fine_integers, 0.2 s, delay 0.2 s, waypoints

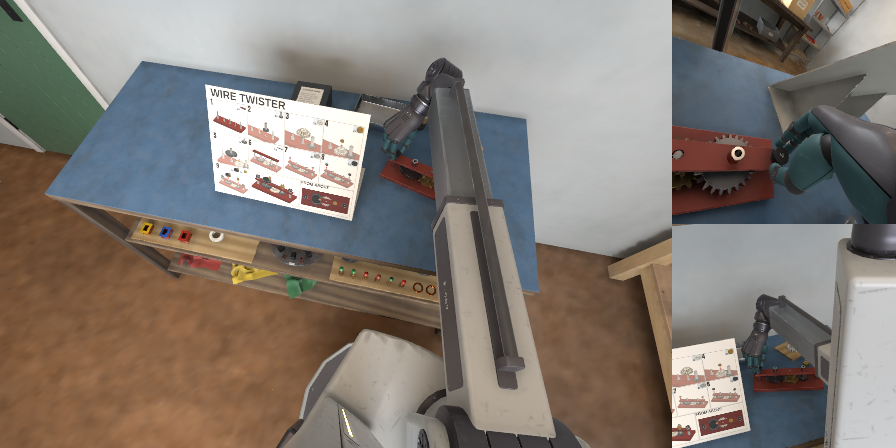R 615 408 918, 0 0 -100, -91 41 0, 22, tips 15 29 122, 23 67 123, 6 66 123, -9 31 75, -17 31 65. Base. Head 34 63. Camera 6 209 1663, 37 26 -89, 57 -82 0
61539,40823,91810,-17016,26364,-24,2249,1538,2908,12188,2339,6717,12297,602,6597,12277,-852,3062,7466,-1682,3076,6458,0,0,0,6017,11000

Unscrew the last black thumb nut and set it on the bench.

61492,40777,91822,-3113,31204,29,3005,1544,2548,12178,2335,7086,12289,602,6997,12257,-852,3062,7567,-1681,3177,6758,-6,48,-5,6013,10998
